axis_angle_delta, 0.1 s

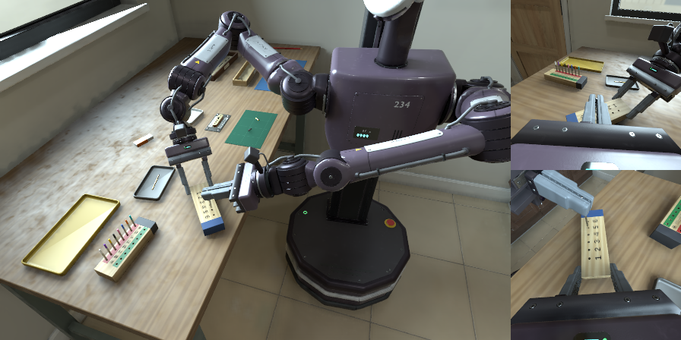R 344 -453 21, 54 36 -76, 55 -83 1, 49. L 415 -394 82, 10 -95 -30, -99 -10 0, 2. Camera 861 -156 599, -71 -19 -68, -21 98 -6

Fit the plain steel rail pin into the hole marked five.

right position: 0.0 0.0 -0.5; rotation: -0.36 0.87 -0.35 0.6; gripper: 3.9
left position: 0.1 0.0 -0.3; rotation: 0.37 -0.71 0.60 0.1; gripper: 0.0
